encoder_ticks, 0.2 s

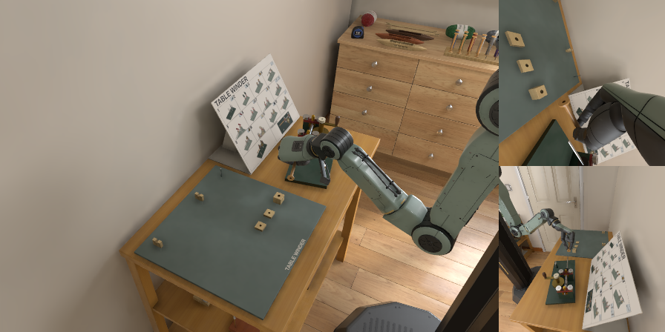R joints 17 -1 124 -14 -74 -35, 538 -207 123, 6 -59 -81, 100 6 2, 0, tips 20 42 148, 22 65 151, 8 54 76, -13 51 68. Torso joints 675. Base. Camera 332 761 976, 26 -70 -66, -94 -34 -2
2236,2035,3461,1891,1208,1655,0,20,42,148,22,65,151,8,54,76,-13,51,68,675,0,0,2048

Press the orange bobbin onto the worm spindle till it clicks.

2237,2030,3454,1891,1220,1657,0,22,53,145,24,53,146,8,53,76,-13,51,68,675,0,0,2048
